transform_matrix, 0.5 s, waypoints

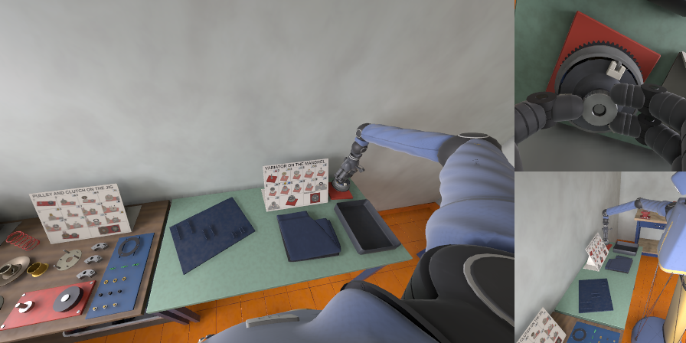R 725 -809 905, 0 -1 -100, -15 99 -1, 23, tips 0 -27 159, 15 18 160, -15 20 160. Base. Camera 135 -36 1735, 69 -21 -69, -29 -96 -1
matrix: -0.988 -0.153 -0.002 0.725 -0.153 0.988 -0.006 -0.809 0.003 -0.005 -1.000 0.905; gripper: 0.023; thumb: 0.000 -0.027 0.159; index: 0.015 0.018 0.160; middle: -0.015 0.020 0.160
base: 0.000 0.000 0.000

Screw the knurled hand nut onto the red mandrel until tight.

matrix: -0.659 0.752 -0.003 0.728 0.752 0.659 -0.006 -0.807 -0.003 -0.006 -1.000 0.904; gripper: 0.008; thumb: 0.000 -0.020 0.156; index: 0.015 0.014 0.158; middle: -0.015 0.015 0.158
